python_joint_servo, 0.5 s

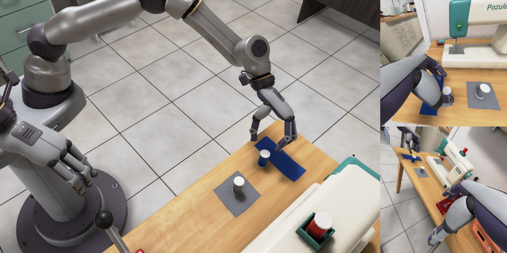R joints -37 20 121 -59 25 58, 464 0 246, 0 0 -100, 91 42 0, 106, tips 16 -12 136, 28 115 137, 5 116 138, -18 116 134. L joints 34 48 69 -137 -31 134, 681 456 100, 15 -48 -87, -96 -29 0, 54, tips 17 -16 136, 26 -86 138, 6 -87 138, -15 -87 134. Camera 896 -64 815, -44 45 -78, 72 70 0
right.servo_j([-0.650, 0.344, 2.110, -1.032, 0.428, 1.012])
right.gripper.move(0.106)
right.move_thumb(0.016, -0.012, 0.136)
right.move_index(0.028, 0.115, 0.137)
right.move_middle(0.005, 0.116, 0.138)
right.move_ring(-0.018, 0.116, 0.134)
left.servo_j([0.590, 0.832, 1.204, -2.390, -0.542, 2.338])
left.gripper.move(0.054)
left.move_thumb(0.017, -0.016, 0.136)
left.move_index(0.026, -0.086, 0.138)
left.move_middle(0.006, -0.087, 0.138)
left.move_ring(-0.015, -0.087, 0.134)

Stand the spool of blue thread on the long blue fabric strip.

right.servo_j([-0.651, 0.344, 2.110, -1.033, 0.428, 1.012])
left.servo_j([0.619, 0.875, 1.181, -2.361, -0.504, 2.319])
left.move_index(0.025, -0.086, 0.138)
left.move_middle(0.005, -0.087, 0.138)
